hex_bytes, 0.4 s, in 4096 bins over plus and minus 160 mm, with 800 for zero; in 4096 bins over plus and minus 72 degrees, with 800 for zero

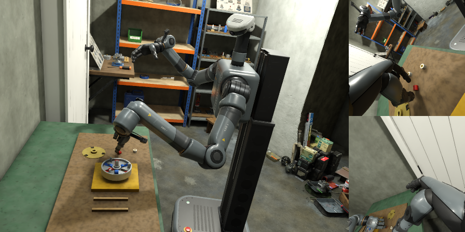R -116 297 1467, -2 38 -92, -100 5 4, 96, tips 17 -13 122, 29 106 123, 6 107 125, -18 107 121. L -153 594 1033, -33 93 14, -10 11 -99, 13, tips 17 -26 124, 25 -67 125, 6 -44 75, -13 -40 66. Camera 648, 5 38 92, 99 -13 0

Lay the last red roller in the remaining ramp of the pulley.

8008007FF80080080000080080080080080080080080080080080080080B80C81F88977F8D4DBC800800800800800800800800800800800800
